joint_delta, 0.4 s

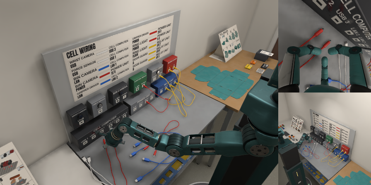R joints 64 55 53 12 -75 104, 327 -621 39, -27 -49 -83, -96 5 28, 21, tips 0 -19 136, 16 10 137, -17 10 137. Torso joints 535. Base. Camera 761 10 976, -57 -55 -61, -70 72 1

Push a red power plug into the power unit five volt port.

R504499497504504494499t500500500i501500500m500501500 B500500500
